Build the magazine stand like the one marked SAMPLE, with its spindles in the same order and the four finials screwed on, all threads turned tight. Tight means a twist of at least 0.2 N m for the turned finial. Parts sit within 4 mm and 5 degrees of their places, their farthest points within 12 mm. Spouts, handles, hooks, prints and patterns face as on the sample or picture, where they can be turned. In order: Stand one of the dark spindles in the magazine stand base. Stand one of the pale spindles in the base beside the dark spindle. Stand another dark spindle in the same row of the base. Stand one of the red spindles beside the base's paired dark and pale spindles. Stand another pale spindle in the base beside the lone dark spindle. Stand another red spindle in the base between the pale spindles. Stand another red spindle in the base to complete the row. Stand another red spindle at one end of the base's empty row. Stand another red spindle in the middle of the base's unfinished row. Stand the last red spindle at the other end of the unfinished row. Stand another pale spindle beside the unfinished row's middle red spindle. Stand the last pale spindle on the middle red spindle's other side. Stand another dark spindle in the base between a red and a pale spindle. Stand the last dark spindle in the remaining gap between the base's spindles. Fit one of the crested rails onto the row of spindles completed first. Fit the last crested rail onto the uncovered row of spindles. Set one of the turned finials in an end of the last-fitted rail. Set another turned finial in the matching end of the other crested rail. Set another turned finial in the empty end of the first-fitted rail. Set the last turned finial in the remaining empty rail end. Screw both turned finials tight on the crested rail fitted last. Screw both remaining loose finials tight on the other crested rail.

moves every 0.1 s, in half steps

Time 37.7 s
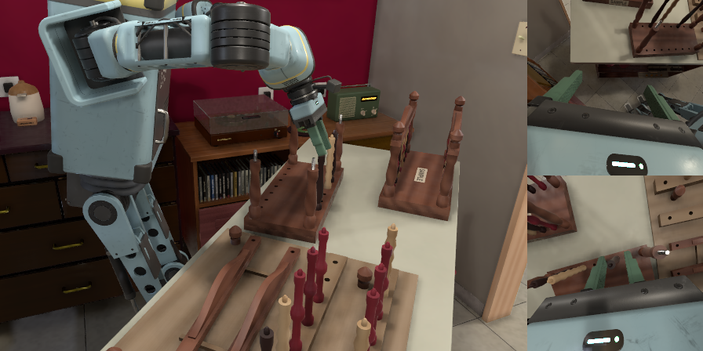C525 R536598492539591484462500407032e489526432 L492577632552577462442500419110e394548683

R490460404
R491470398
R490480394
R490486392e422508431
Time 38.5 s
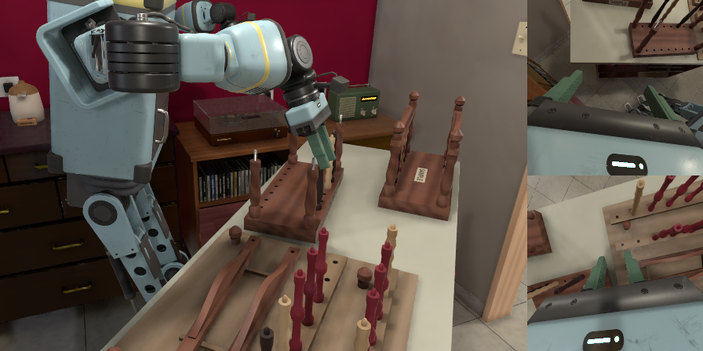C525 R532588448539591485462501408032e457530402 L492577632552577463442500419110e394548683

R490494392
R490502392
R490516396
R490528402
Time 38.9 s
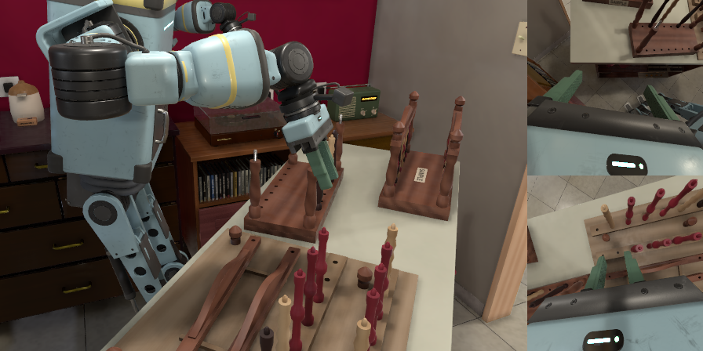C525 R530588428539591485462501408032e441537396 L492577632552577463442500419110e394548683

R490542424
R494548450
R497542478
R501528494
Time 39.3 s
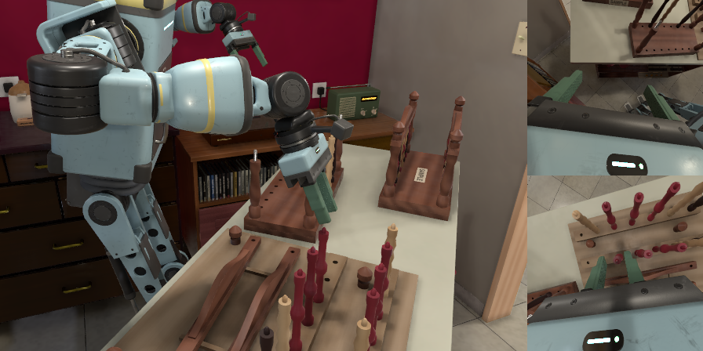C525 R528598413539591485462501408032e436540394 L492577632552577463442500419110e394548683

R500514502
hold
R500500500
hold
R500500500
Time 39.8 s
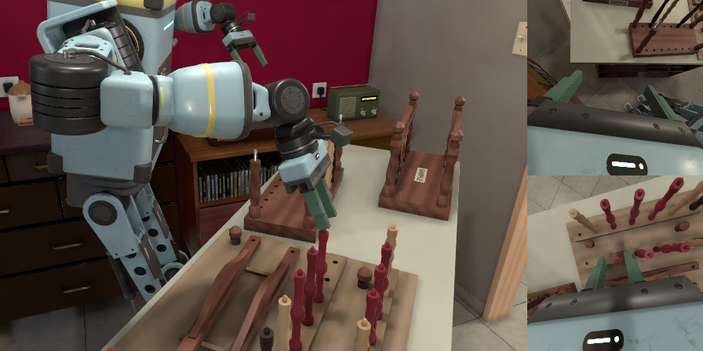C525 R528599413539591484462501408032e436540394 L492577632552577463442500419110e394548683

R500510502
R500522500
R500538500
R500548500
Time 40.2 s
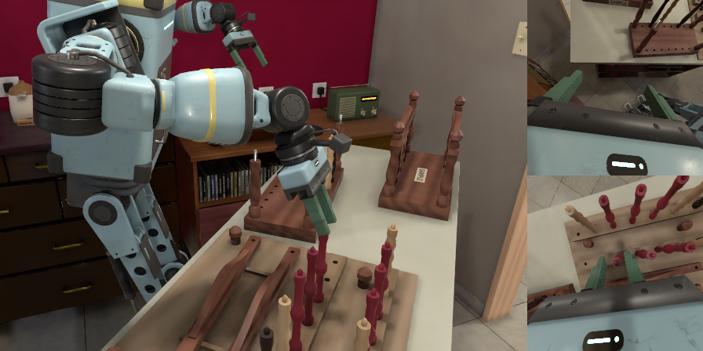C525 R528604413539591484462501408032e437540394 L492577632552577463442500419110e394548683

R500544500
R500530498
R500514500
hold
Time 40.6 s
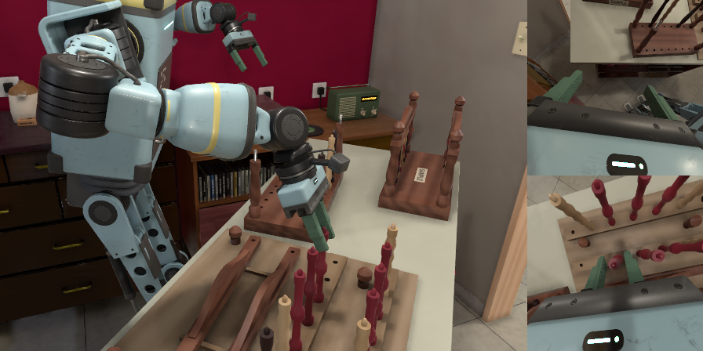C525 R528611413539591485462501408032e438541395 L492577632552577463442500419110e394548683

hold
R500500500500500500468
hold
hold
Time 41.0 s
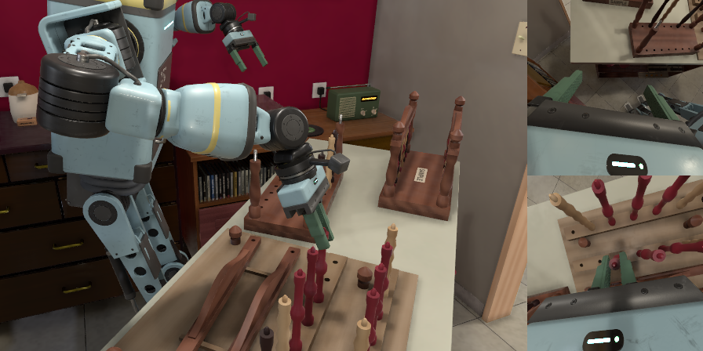C525 R528611413539591485462501408016e438541395 L492577632552577463442500419110e394548683

hold
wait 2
R500490500
R500478500
R503460504
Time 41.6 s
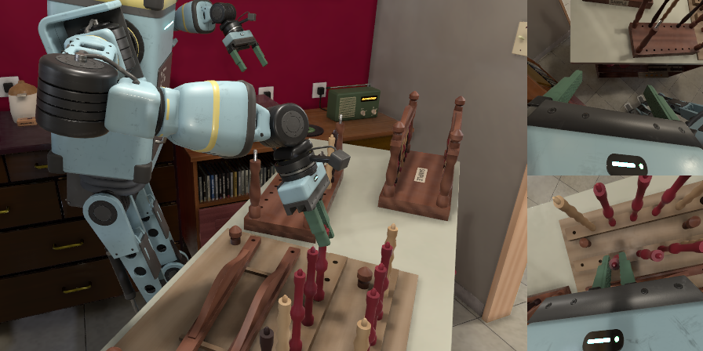C525 R528609413539591485462501408015e437541394 L492577632552577463442500419110e394548683

R504446511
R514440536500498502500
R521444561500496502500e541474510
R526454584498494500500
